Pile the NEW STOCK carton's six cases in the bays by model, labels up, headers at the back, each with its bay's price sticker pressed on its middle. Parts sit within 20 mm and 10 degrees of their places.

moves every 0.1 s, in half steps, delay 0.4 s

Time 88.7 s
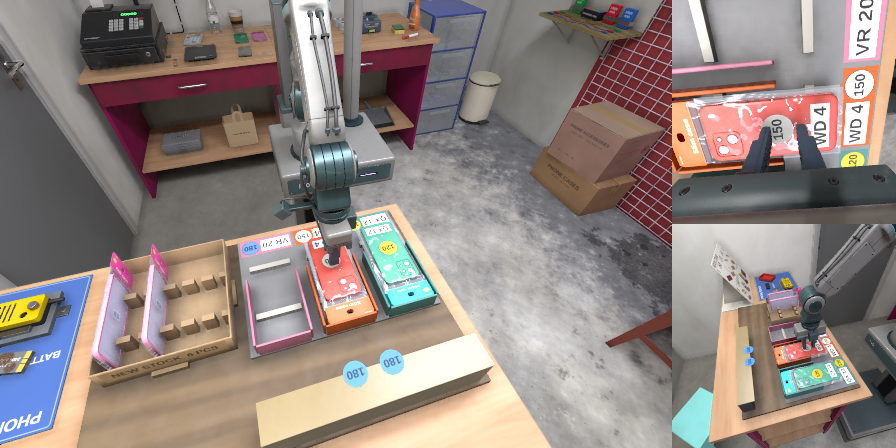C547 R496635354498600502471498596028e484518417

R500500500500500500500
hold
R500504500
R498514501
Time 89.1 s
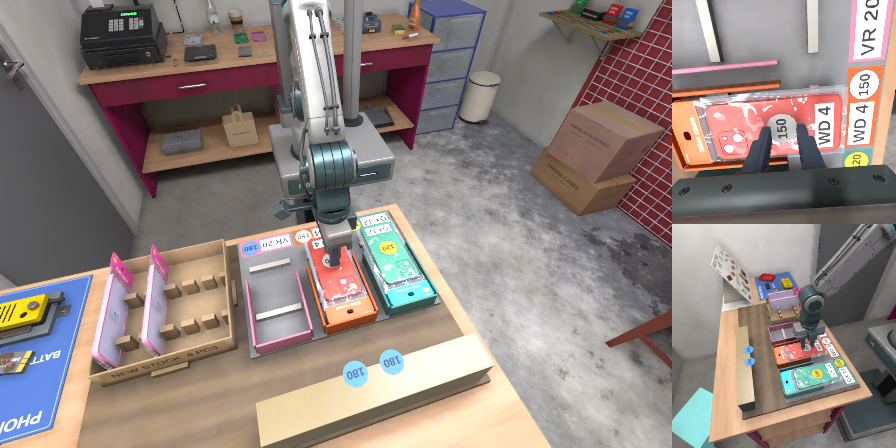C547 R496635353499600501471499596019e484518417

R499524503
R501526502
R501528502
hold
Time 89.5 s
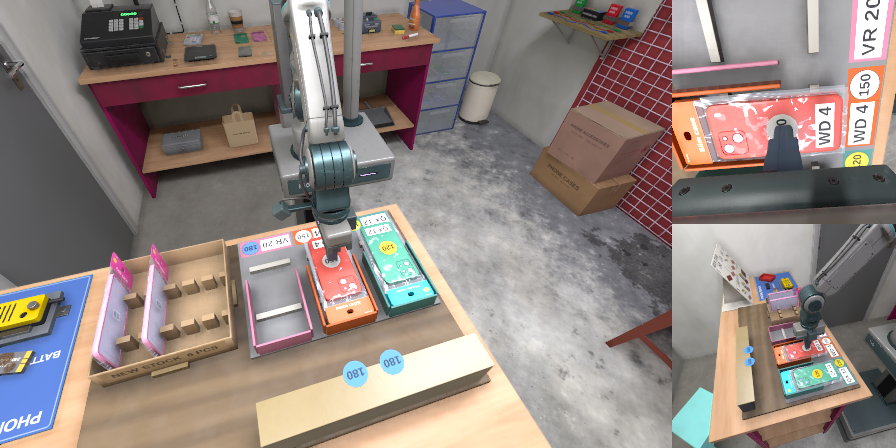C547 R496635353499600501471499596000e484518417

hold
R501504502
R500480500
R488456495500510500500
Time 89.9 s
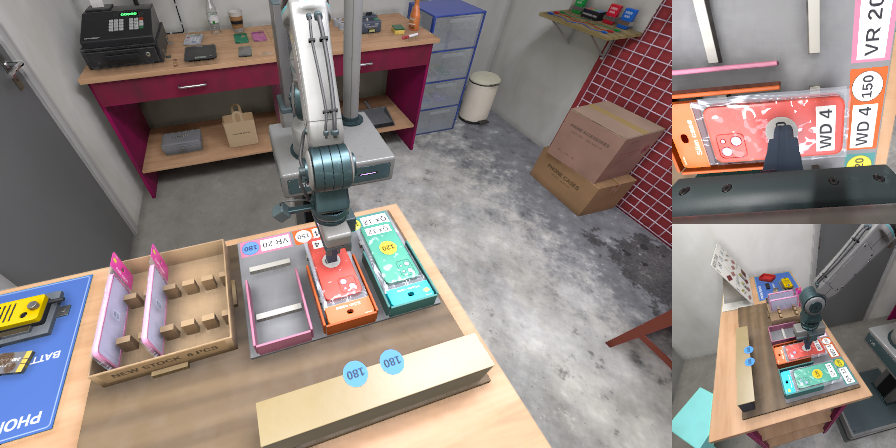C547 R496637353499600500471500596000e484518416

R472434490500522500526
R448424478500538500500
R429424467500552500500
R406438459500560500500
R392458453499564498500
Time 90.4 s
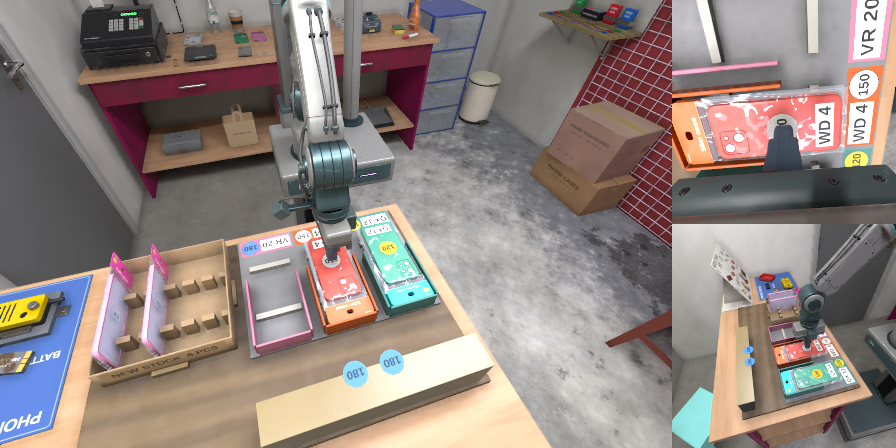C547 R496633353499600501473499596000e484517419

R382476447500564500500e465518468
R378484444500564500500
R376492445498564501500
R376498445498564501500
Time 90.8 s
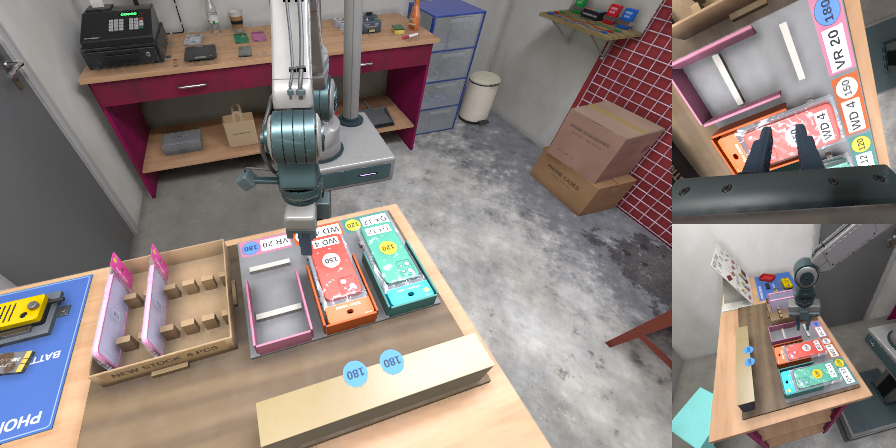C547 R483618347499600501506500600026e482515423

R379506446500564500500
R379512446500564500500
R379518446500564500500
R384518448498564501500
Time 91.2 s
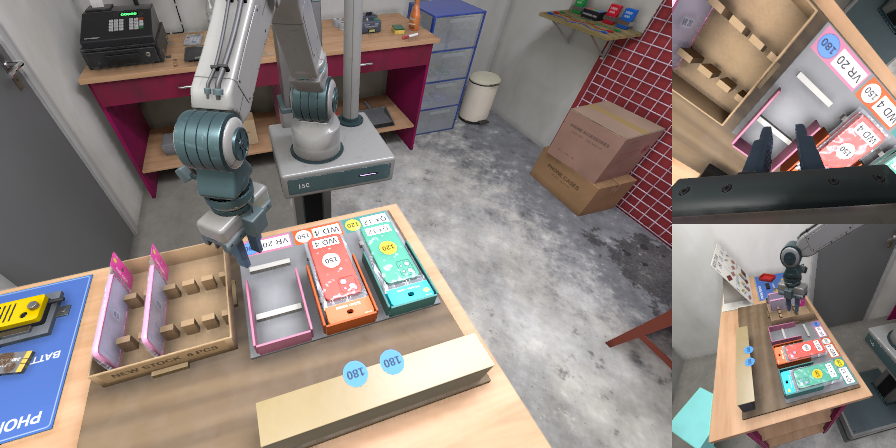C547 R458614337500600500549500587026e475520415

R400518455498554501500
R423514466498542501500
R457508482500524500500
R485502492
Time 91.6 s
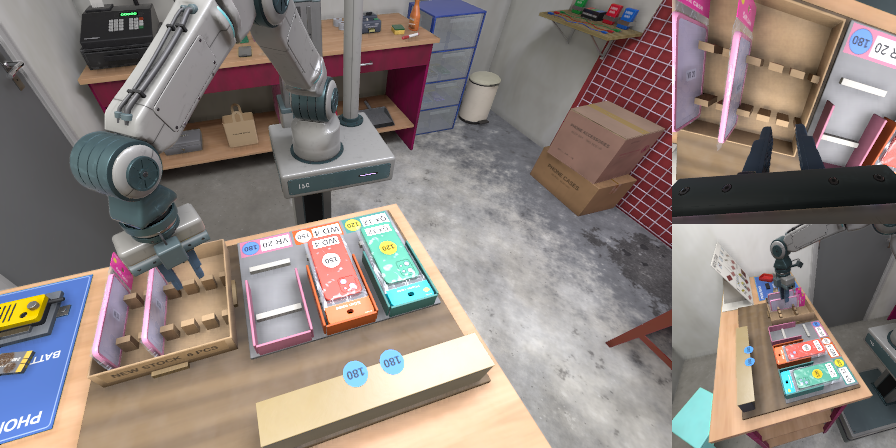C547 R434616326500600501582499557026e467530402

hold
hold
hold
R499514503499498503500
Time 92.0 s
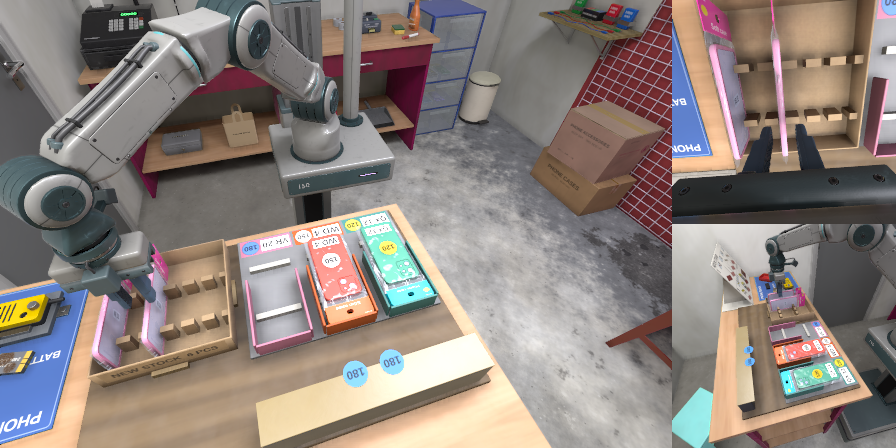C547 R418619319501600500596499529026e459541394

R499530503e496502500
R499544503e494506497
R498550501501500502500e495512491
R498546501
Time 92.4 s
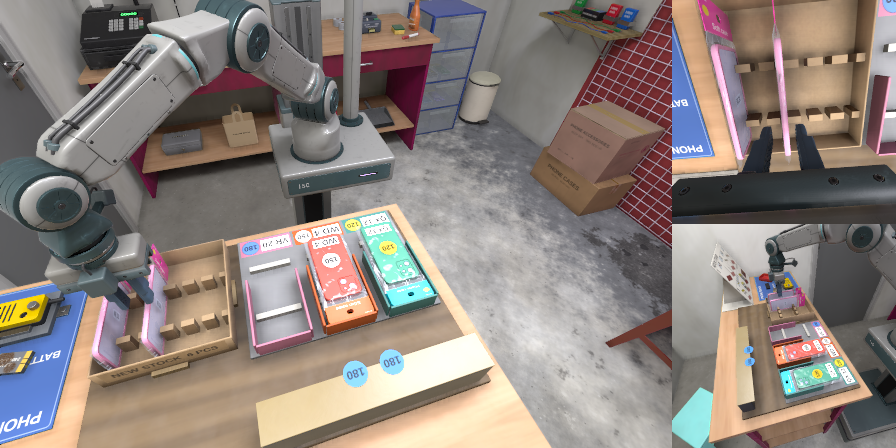C547 R417619319500600500596500529026e459542393

R500534500
R500518500
R498506501
hold
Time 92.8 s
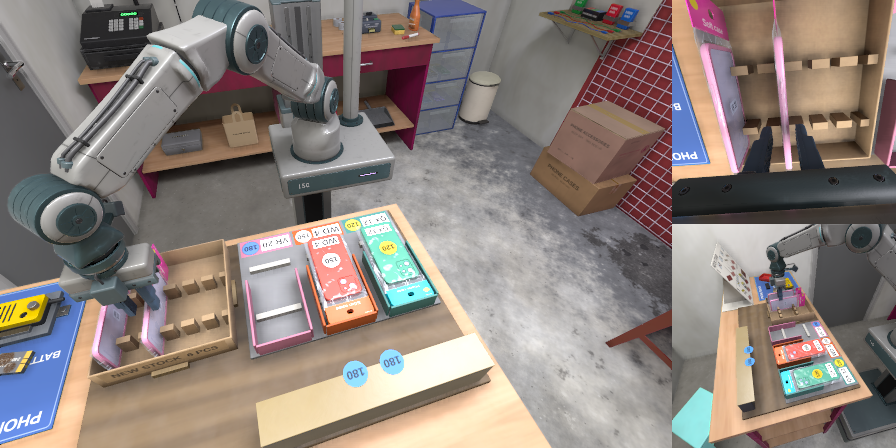C547 R417627319499600500596501529026e459543393

R500500500500500500483
R500500500
hold
hold
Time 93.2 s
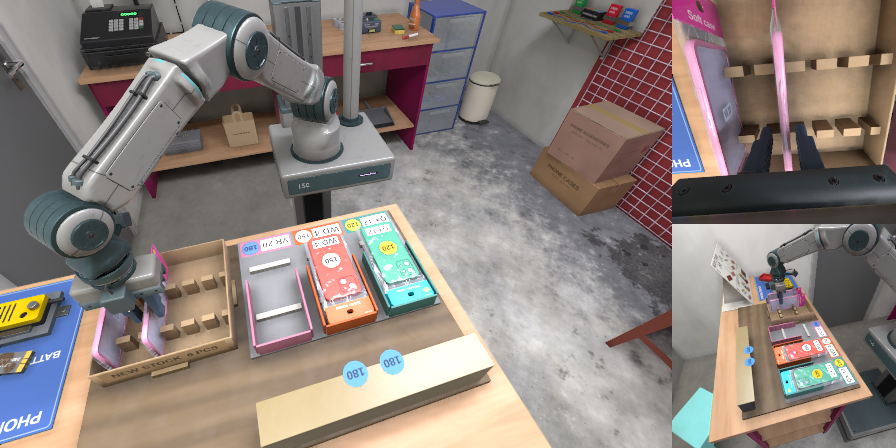C547 R417631319498600500596501530026e458544392

hold
R502500499500500500497
hold
hold
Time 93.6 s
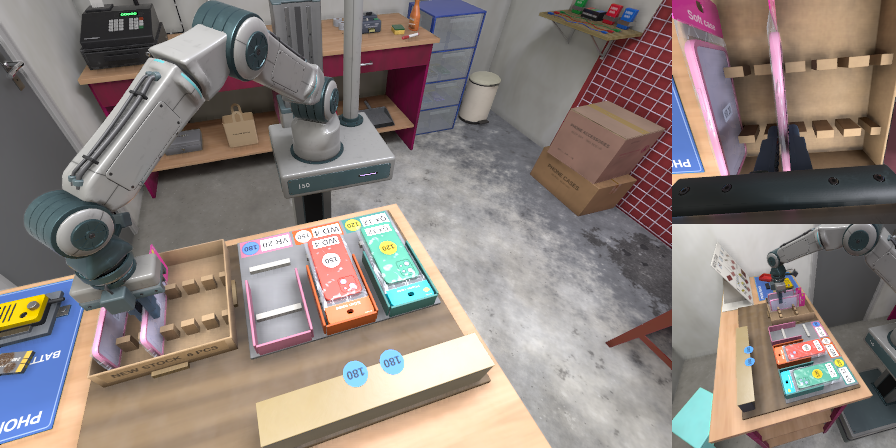C547 R417631319498600500596501530010e458544392

hold
R500484500
R501464502
R499434503
R497414508
R494400523
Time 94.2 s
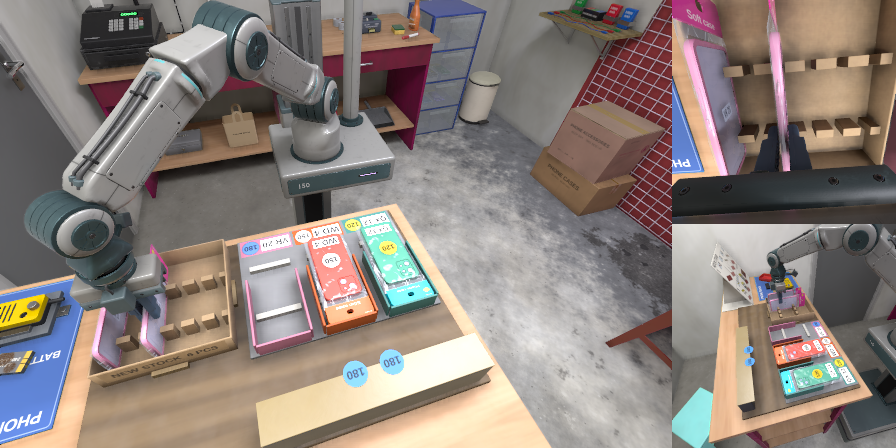C547 R417631319499600500596501530010e458544392

R492398540500496500500
R494404553500482500500
R501418554502462499500
R518440543501436497500
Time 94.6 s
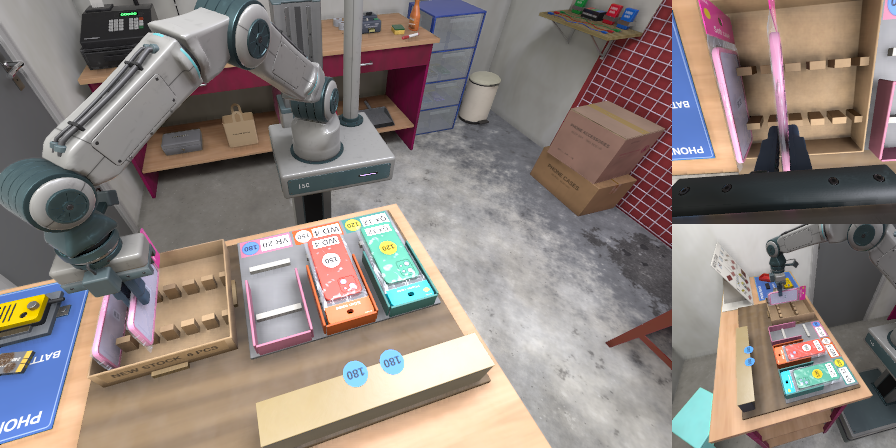C547 R417618320498600500596501530010e459541394

R535460527501416497500
R544480520498404496500
R548492518500398496500
R546498519499396494500e494480532
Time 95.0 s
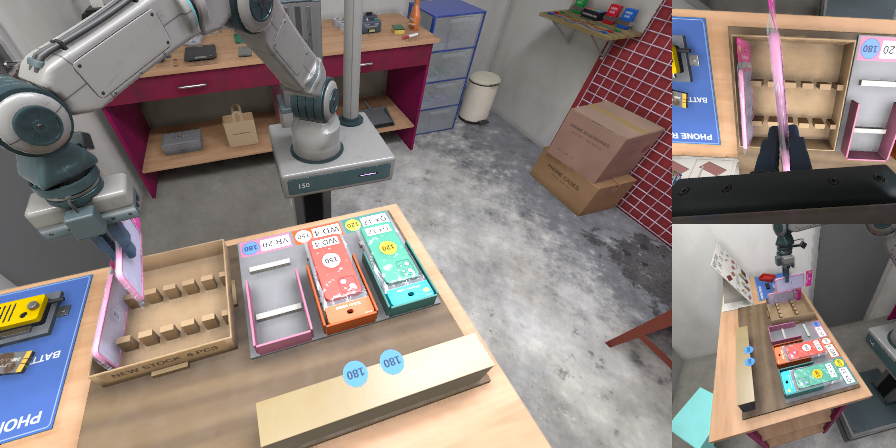C547 R416600330499600500589501546010e461530404

R547500516499398494500e493484529
R547502516496398493500
R550504517496398493500
R550508517494400489500
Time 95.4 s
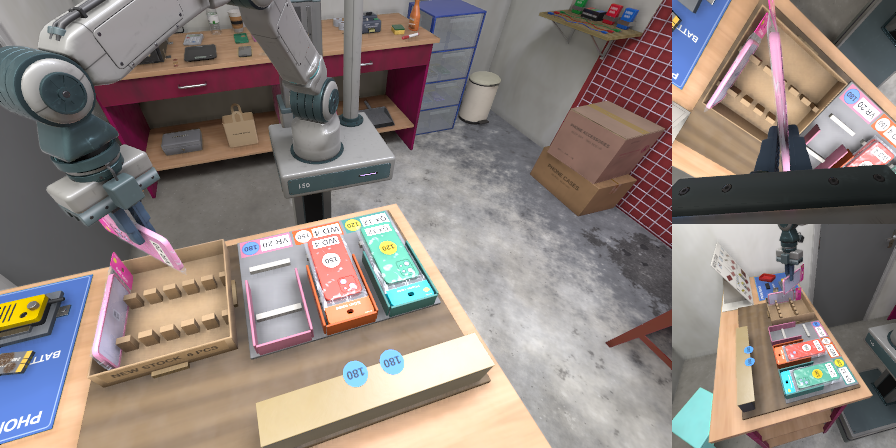C547 R425596334502600500541499591010e462524412

R550512517493402486500
R550514519491404482500
R550516519488404481500
R550518519489406479500
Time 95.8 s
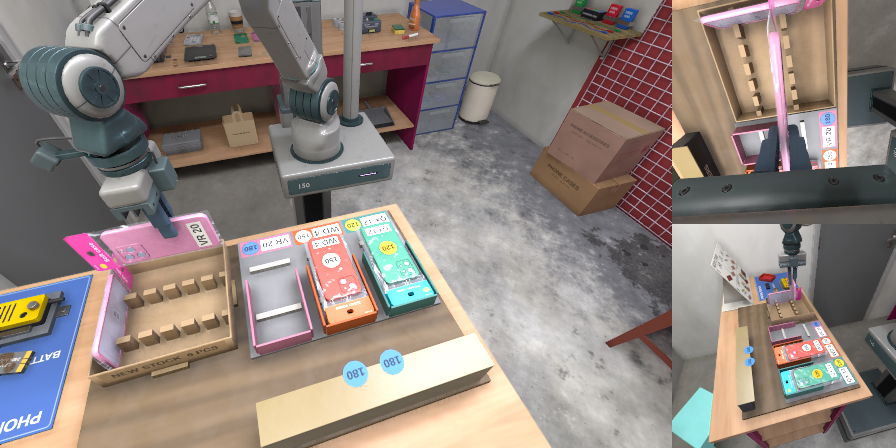C547 R435596338507600501471501596010e461521417

R550522519489408479500
R550532519489416474500
R552542518488426468500e461518494
R550552517488438461500
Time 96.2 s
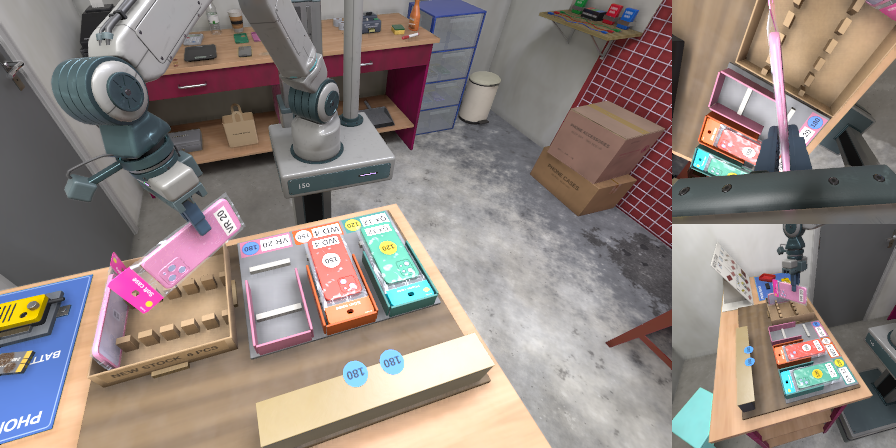C547 R445600341518598502419514557010e460519421

R547558516488448456500
R540554515491458462500
R531542511493468470500
R519522506495482482500
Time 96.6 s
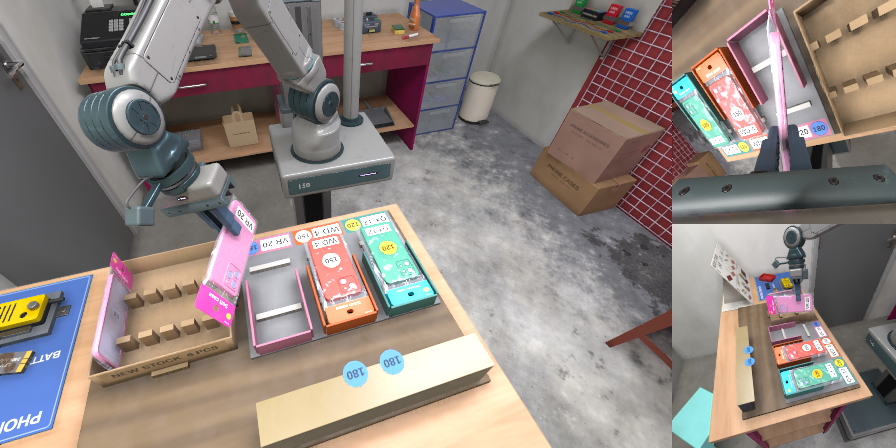C547 R456607345534594509406534504010e455521421

R508508503
hold
hold
hold
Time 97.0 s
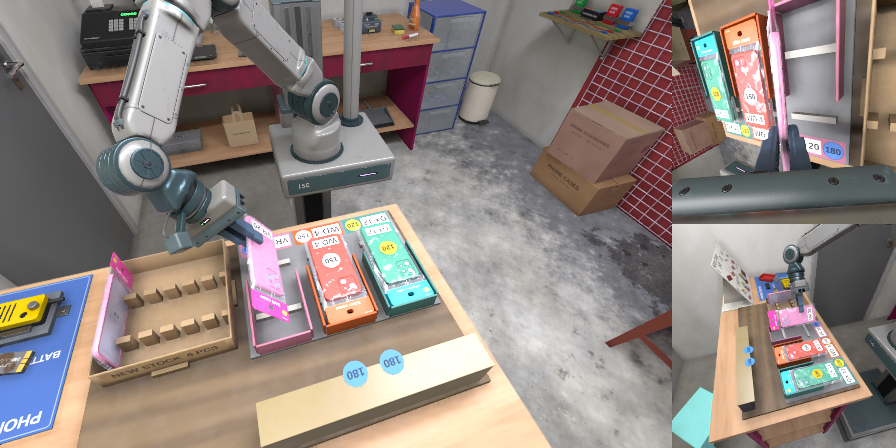C547 R463616347553583516420555477010e445528417

R505510502
R511522503503500501500
R515536503
R515544503503500501500
R515546503501500502500
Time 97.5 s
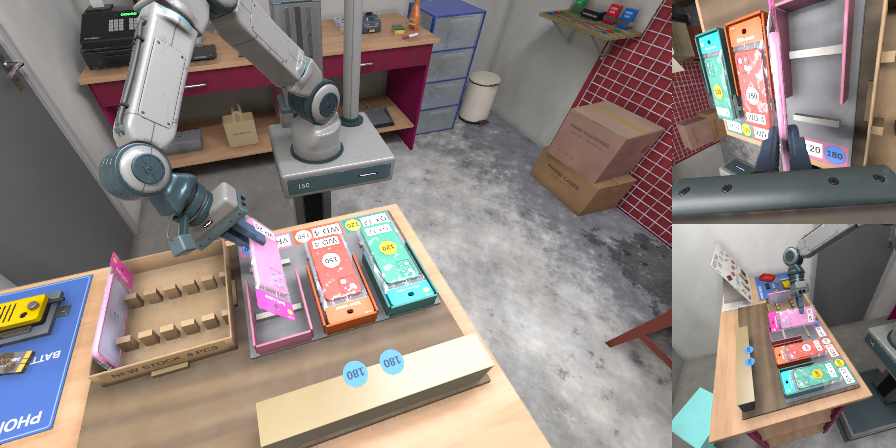C547 R463617348554583516421556476010e444529416

R514542504
R511532503
R506522503500500500530
R503510501
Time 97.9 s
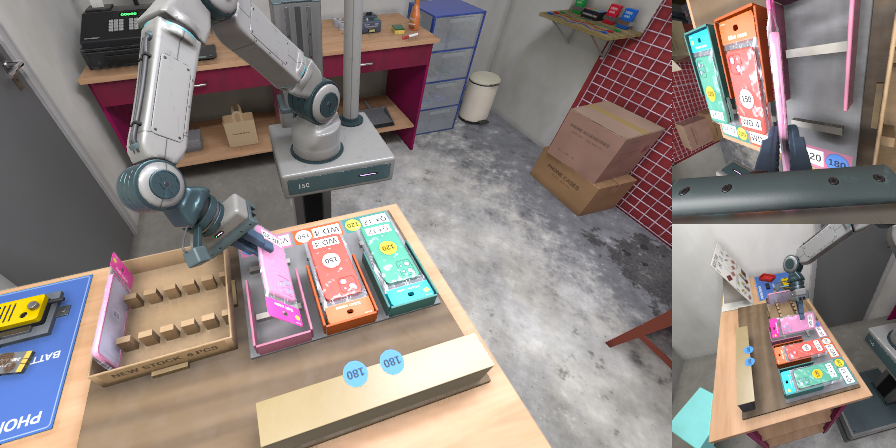C547 R466624348554583517421556477010e443531414

hold
hold
R499500498
R491506496
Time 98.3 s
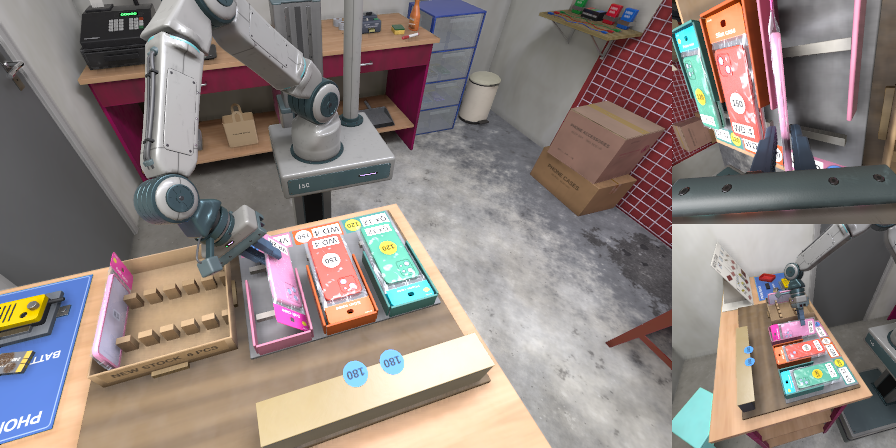C547 R468630349553583517420556477040e443533412

R481514494
R471522493
R469528492
R469528492
R473522492
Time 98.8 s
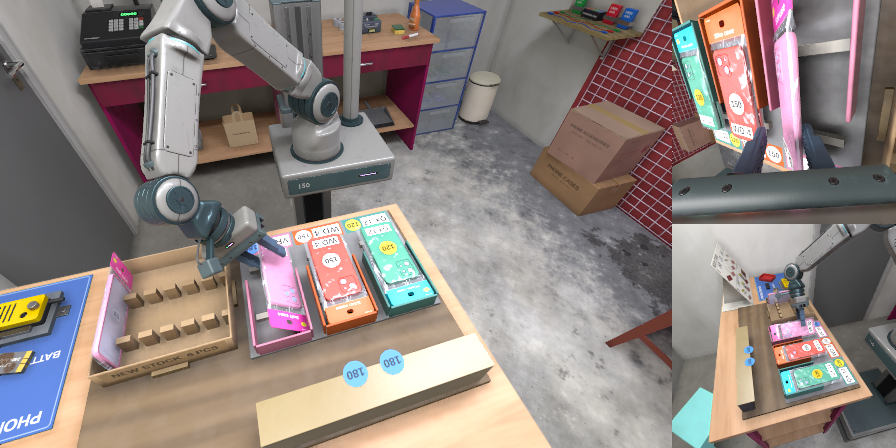C547 R468631349553583517420556477040e443533411

R478516493
R481510494
R482500496
R485488497
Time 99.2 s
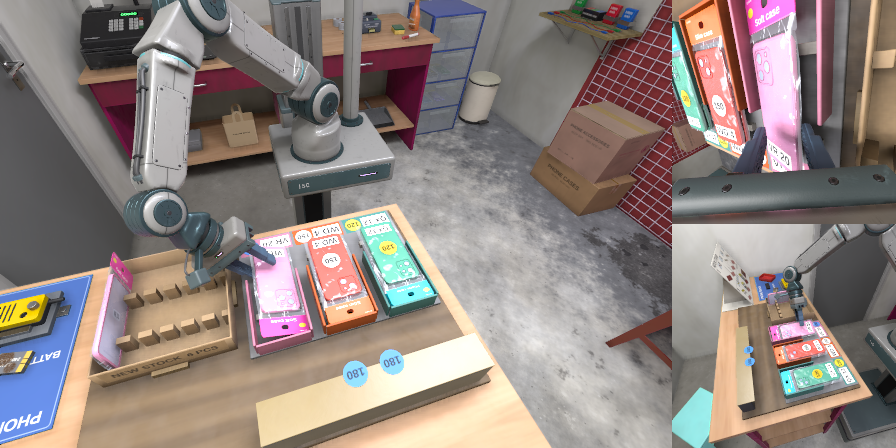C547 R462636347553583517420556477040e439538409

R489480497
R494478497
R497484499
R500492500
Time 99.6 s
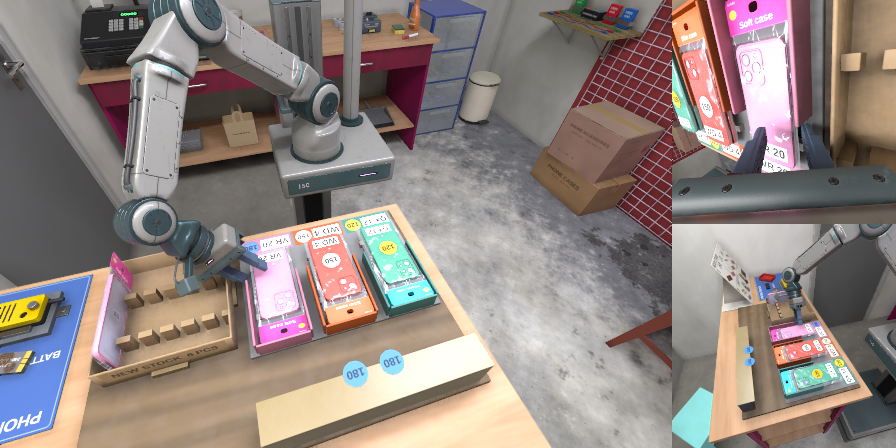C547 R458638346553583517420556477040e437540408

hold
hold
R502494499501516502492
R502486499503536505500
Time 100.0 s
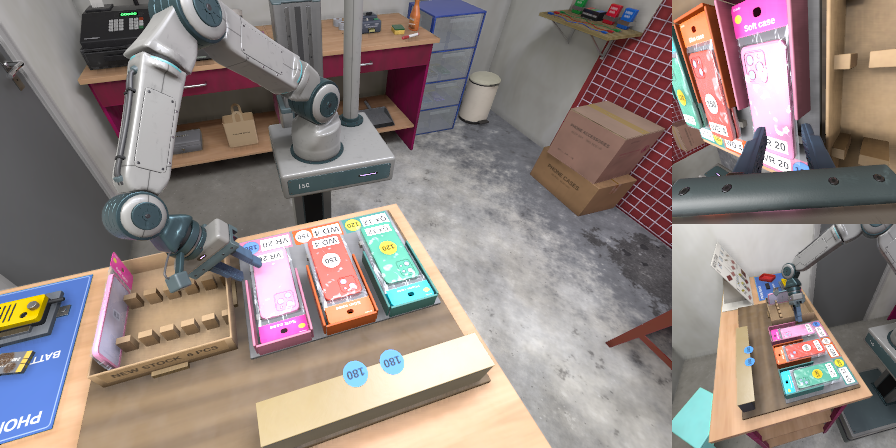C547 R456634345553583517420556477040e438539408

R500478500505558509500
R499474498505570509500
R504474495505576509500
R511476492506578511500e546446548
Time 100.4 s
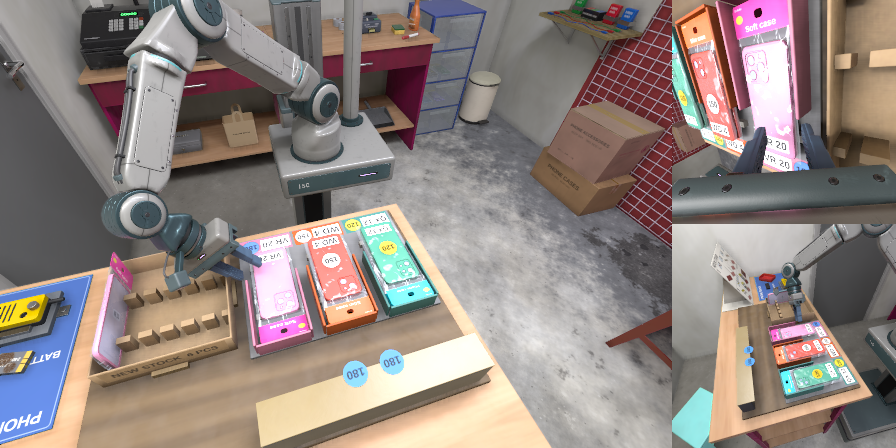C547 R456634345553583516419556479034e438538409

R524480485506578511500e557450540
R533484481504578512500
R540488477504578512500
R542488478503578510500
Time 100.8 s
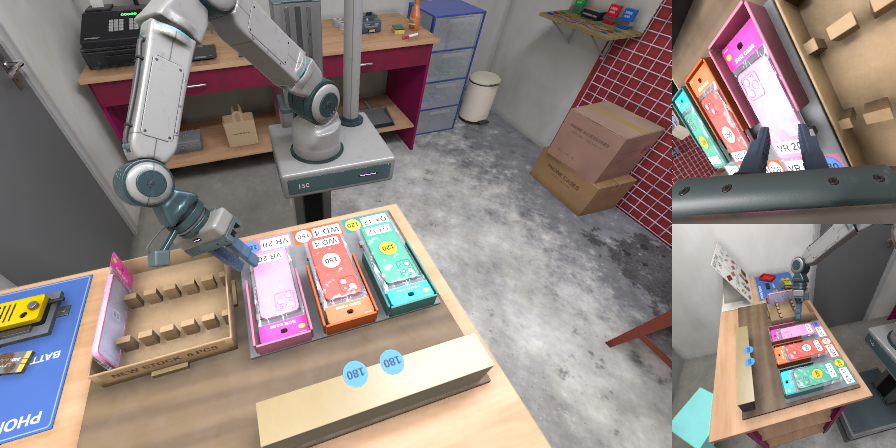C547 R456629345550586494416550519032e444528418

R545490474502574508500
R547490469497568506500
R556494452486554503500
R564496441472538499500
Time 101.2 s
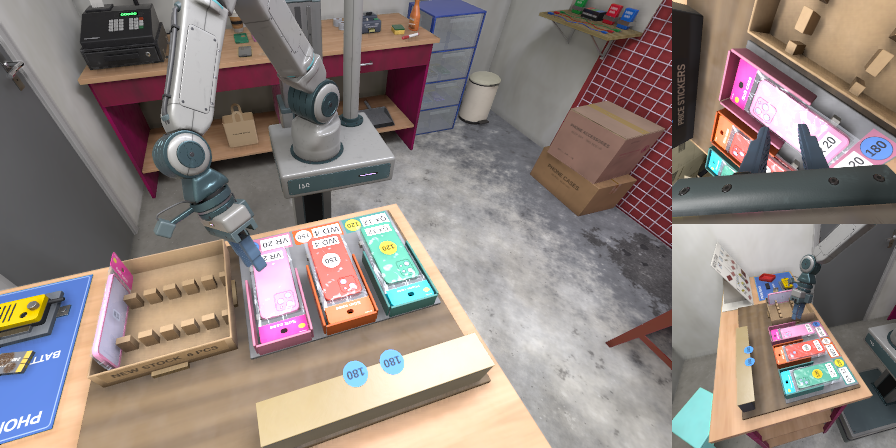C547 R463626340531591472439542567032e461517425

R568500428460522496500
R572504422454512495500
R571504420452504491500e424540450
R574502421452498487500e402558438
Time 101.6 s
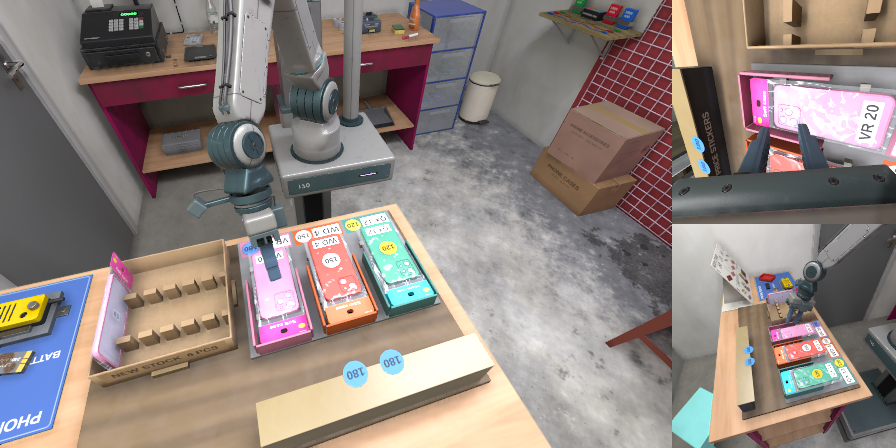C547 R474624333513589456471545584032e473515424

R576498422451492480500e395578429
R571498424453492479500e401594423
R560496434458492481500
R546498451469492485500
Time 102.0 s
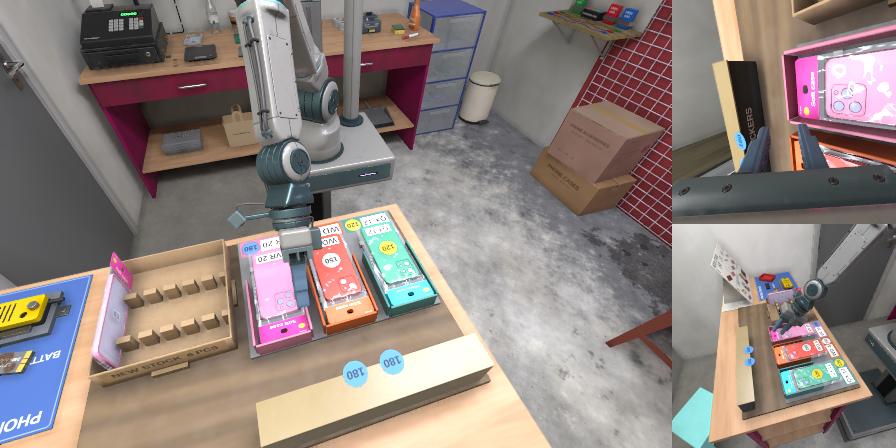C547 R486625319511574434479567571032e467519419

R526498473482494491500
hold
R502498499497500499500
hold
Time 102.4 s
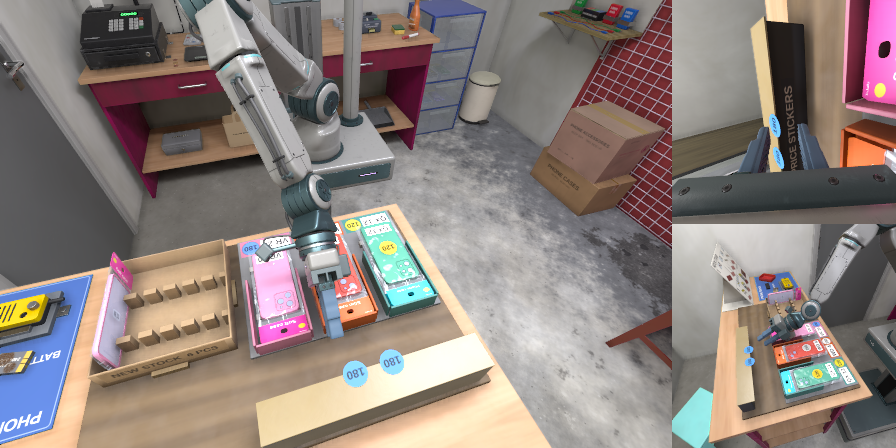C547 R500625305522549416486587546032e450535404

hold
R504506491
R507512483
R509518475
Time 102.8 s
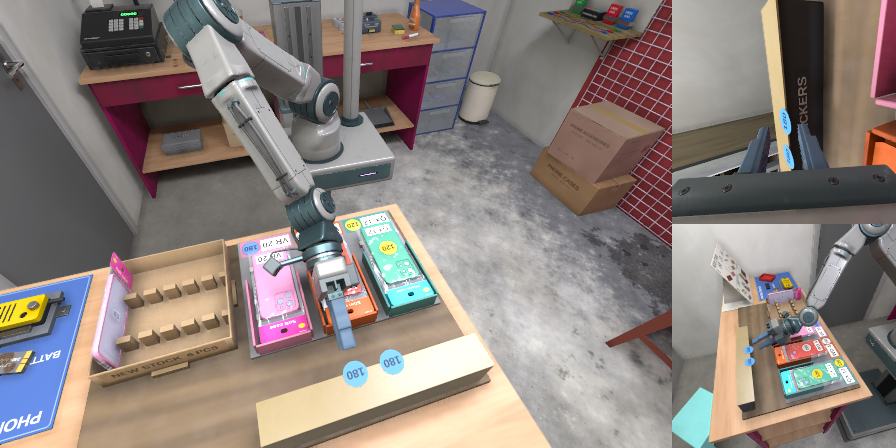C547 R504624301526541412488591539032e446541400

R509518475
R508512480
R506508486
R503504492498500501500
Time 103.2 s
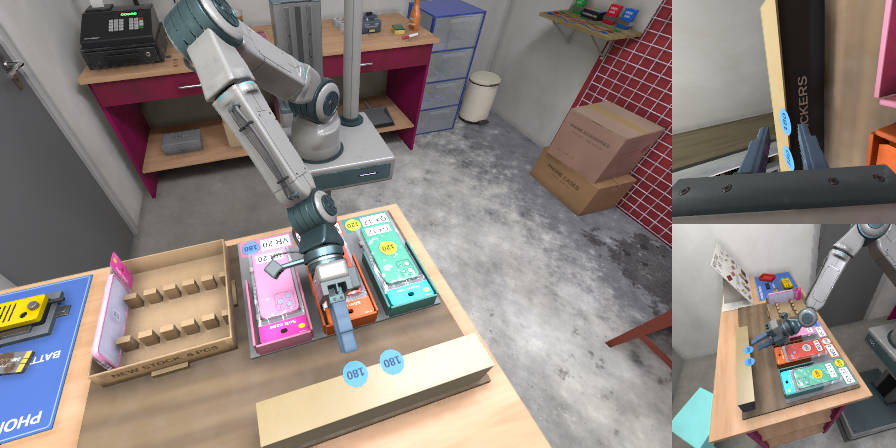C547 R505626299526540412488591539032e446542399

R501502497
hold
R498500501500500500468
R500500500
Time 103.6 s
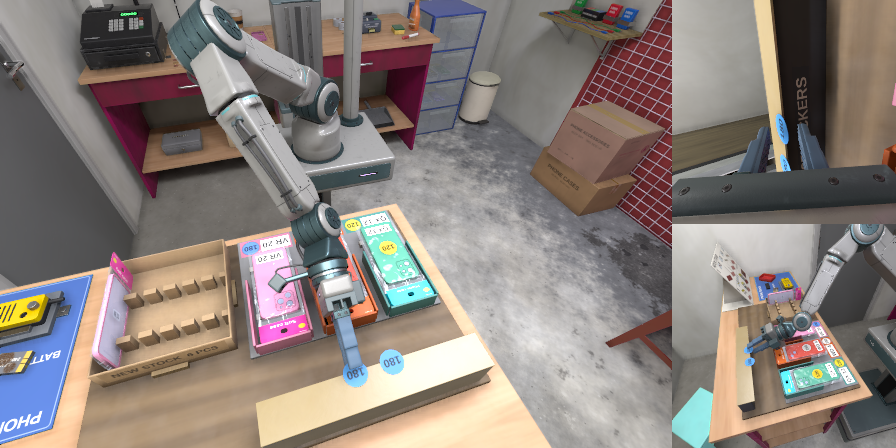C547 R506628295526541412488591539032e448546395

hold
hold
R500500500502500499500
R500496500503504492500
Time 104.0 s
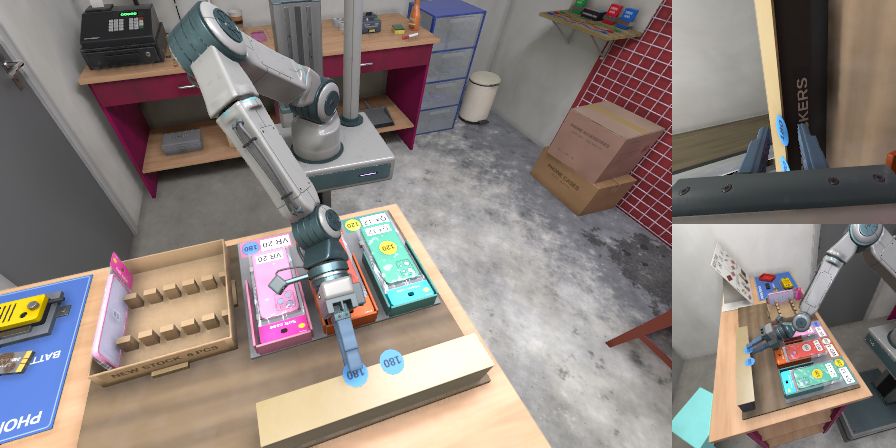C547 R506629295526540412488592538026e448546395

R500490500505506484500
R500486500507510478500
R500488500507510478500
R500494500504506486500
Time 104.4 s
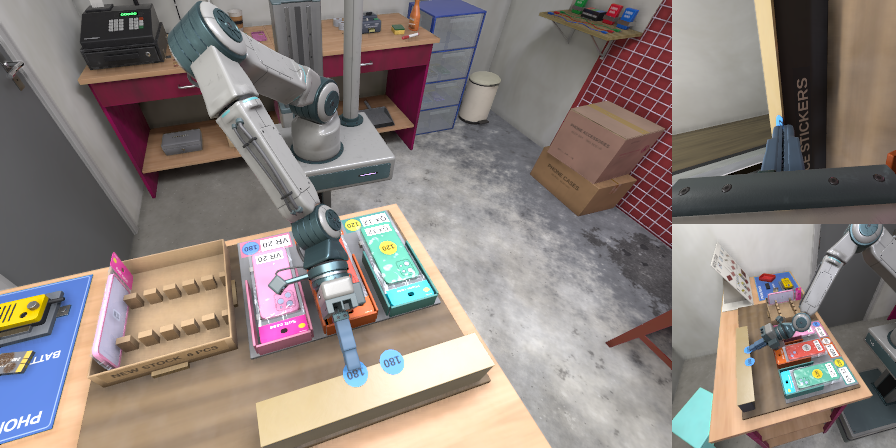C547 R506629295526540412488592538000e448546395

hold
hold
hold
hold
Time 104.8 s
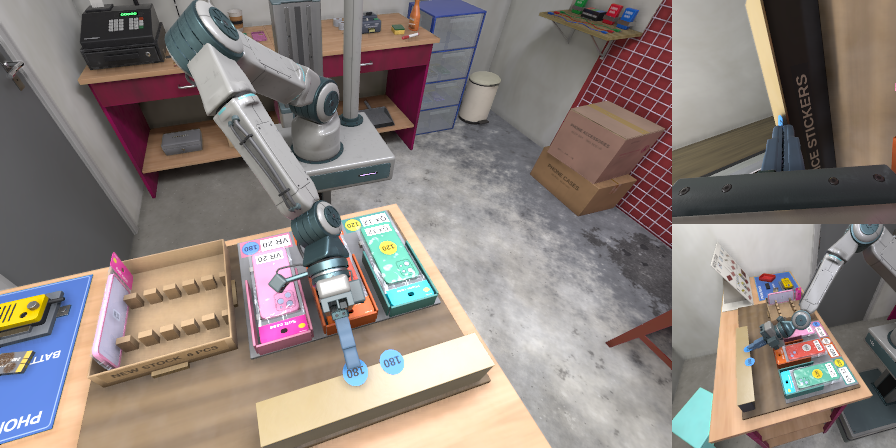C547 R506627295526541412502591542000e446546396

R501494502502496508500
R500488504506494515500
R493482513509490522500
R481484524516490526500
R462488545524492524500
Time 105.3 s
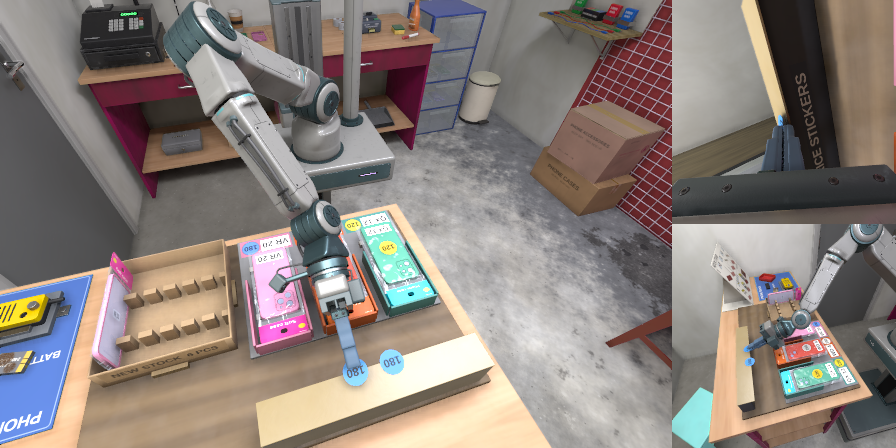C547 R506626295526541413504590543000e446546396

R447494562530496518500
R432500577534498514500
R426504582537500510500
R426506586537500510500
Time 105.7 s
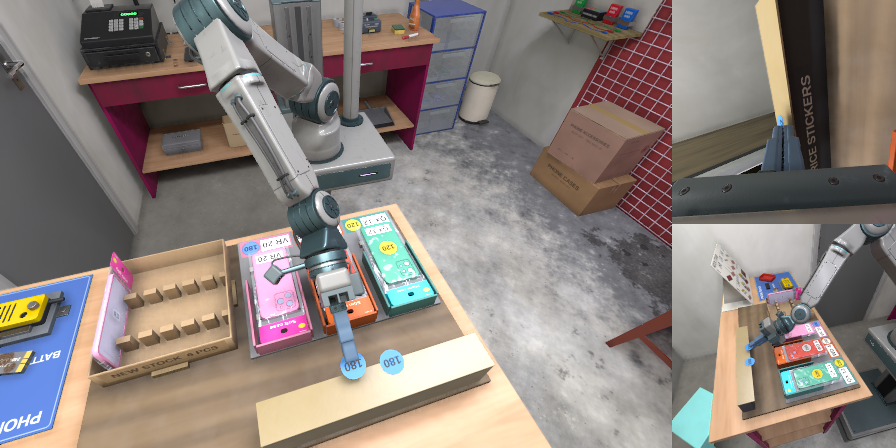C547 R504624297525550417490587549000e452537400

R427506588534500509500
R427508586532500510500
R429512585530500509500
R435520579530500509500
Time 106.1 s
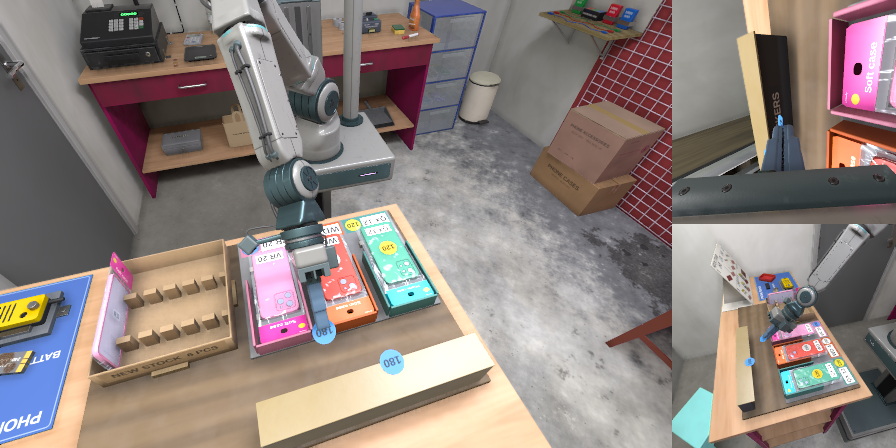C547 R490624313520571433480570568000e461521417

R439528573527500508500
R451530557524500508500
R466530543519500506500
R483518523512500505500
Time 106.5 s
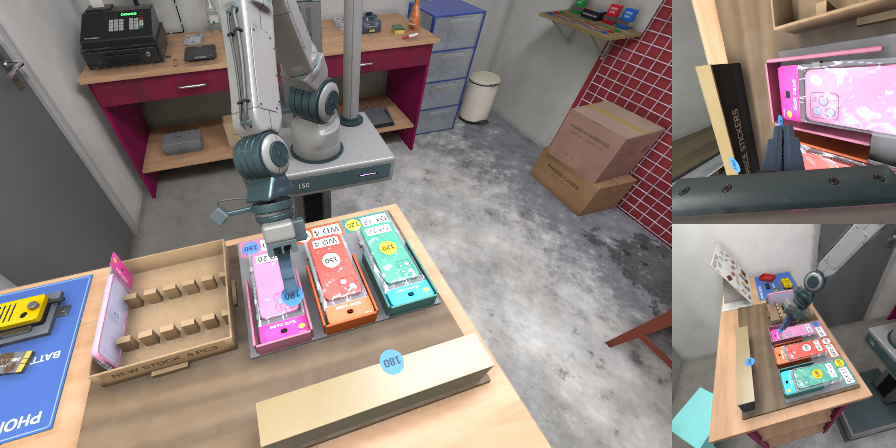C547 R478625329516584447476555580000e465516424

R493508508
hold
hold
R499508503502500499500
